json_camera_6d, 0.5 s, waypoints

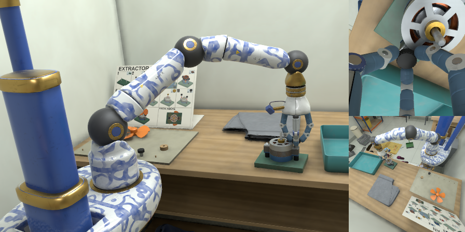R 396 74 1222, 10 95 30, 30 -32 90, 23, tips 0 -20 147, 17 10 147, -17 10 147. Base. Camera 595, -10 -94 -32
{"arm": {"position": [0.396, 0.074, 1.222], "rotation": [-0.948, 0.004, 0.319, 0.301, -0.318, 0.899], "gripper": 0.023, "thumb": [0.000, -0.020, 0.147], "index": [0.017, 0.010, 0.147], "middle": [-0.017, 0.010, 0.147]}, "base": [0.000, 0.000, 0.000]}

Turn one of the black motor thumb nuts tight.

{"arm": {"position": [0.396, 0.075, 1.223], "rotation": [-0.594, -0.192, 0.782, 0.799, -0.253, 0.545], "gripper": 0.005, "thumb": [0.000, -0.007, 0.141], "index": [0.001, 0.001, 0.139], "middle": [-0.003, 0.002, 0.139]}, "base": [0.000, 0.000, 0.000]}
